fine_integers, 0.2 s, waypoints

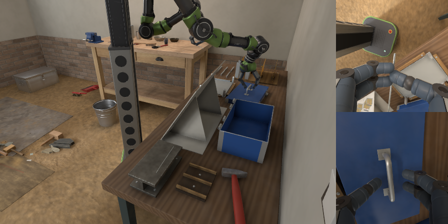R 617 -175 76, 20 -17 -97, 75 -61 26, 34, tips 0 -26 145, 12 25 146, -12 25 146. L 357 144 249, -20 -4 -98, 96 20 -21, 0, tips 0 5 127, 12 -5 131, -12 -5 130. Base. Camera 50 -1261 551, 7 87 -50, 100 -9 -2
61698,-17499,7629,26163,12474,1562,3352,0,-2578,14530,1151,2488,14626,-1152,2479,14639,35654,14384,24854,-18977,-23254,2447,0,0,520,12742,1152,-537,13054,-1152,-546,13046,0,0,0

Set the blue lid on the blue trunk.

61715,-17519,7636,26163,12472,1564,2493,0,-2078,14530,1152,2088,14626,-1151,1979,14639,35646,14390,24859,-18976,-23252,2460,0,0,-1082,11442,1151,925,12108,-1152,819,12101,15,13,2
